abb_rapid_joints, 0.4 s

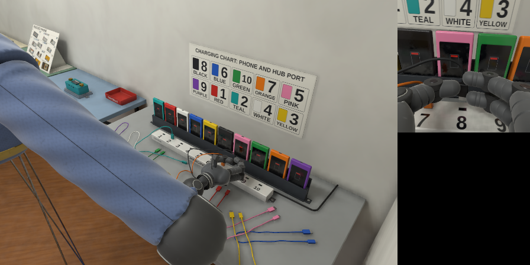R joints 35 61 -93 103 53 -21 148, 773 -391 936, 98 12 -15, 12 -99 -1, 5, tips 0 -17 159, 15 8 161, -15 14 160. Torso joints 910. Base. Camera 39 -950 1661, 58 61 -54, 73 -69 1
MoveAbsJ [35.4,61.3,-92.7,102.6,52.9,-21.2,147.9], vmax, fine, tool0;
g_MoveTo 5.2;
Set_thumb [0.0,-16.6,159.0];
Set_index [15.2,7.7,161.2];
Set_middle [-15.2,14.5,159.9];
Set_torso [910.0];
Set_base [0.0,0.0,0.0];

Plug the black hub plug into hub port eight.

MoveAbsJ [36.9,63.8,-93.6,100.2,45.8,-11.5,154.2], vmax, fine, tool0;
g_MoveTo 0.0;
Set_thumb [0.0,-5.0,152.5];
Set_index [15.2,-2.6,154.6];
Set_middle [-15.2,6.0,155.4];
